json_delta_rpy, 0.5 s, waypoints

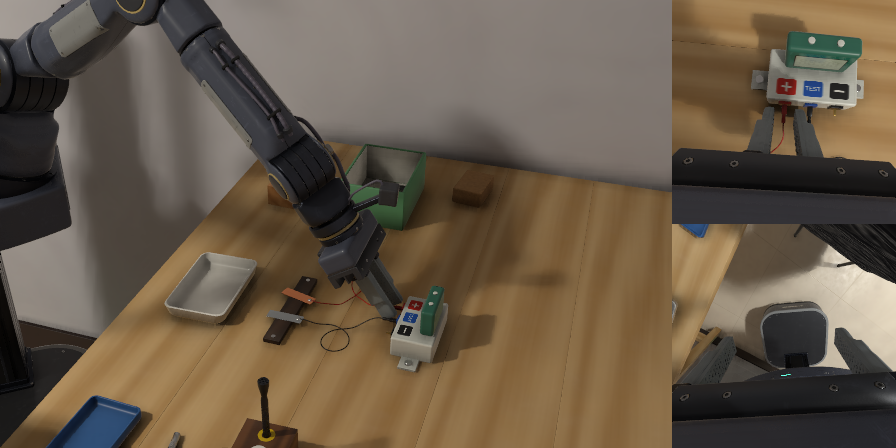R 443 43 274, 0 0 -100, 0 -100 0, 110. L 557 619 26, 34 43 -83, 78 -62 0, 21. Camera 1391 233 724, -80 29 -53, 35 94 0

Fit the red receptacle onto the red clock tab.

{"right": {"position": {"x": -0.1, "y": 0.3, "z": 0.0}, "rotation": {"roll": 0.1, "pitch": -0.1, "yaw": 0.0}}, "left": {"position": {"x": -10.0, "y": -11.8, "z": 65.6}}}
